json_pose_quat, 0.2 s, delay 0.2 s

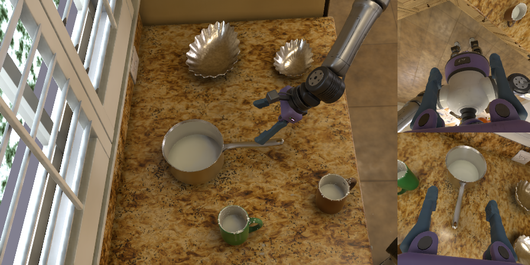R 384 -618 199, 52 -51 -69, -70 -71 0, 100. L 304 -49 472, 0 0 -100, 0 -100 0, 100. Camera 895 -136 1236, -30 -46 -83, -73 67 -11
{"right": {"position": [0.384, -0.618, 0.199], "rotation": [0.151, 0.851, -0.347, 0.364], "gripper": 0.100}, "left": {"position": [0.304, -0.049, 0.472], "rotation": [0.000, 1.000, 0.001, 0.000], "gripper": 0.100}}

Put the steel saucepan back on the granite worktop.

{"right": {"position": [0.383, -0.619, 0.198]}}
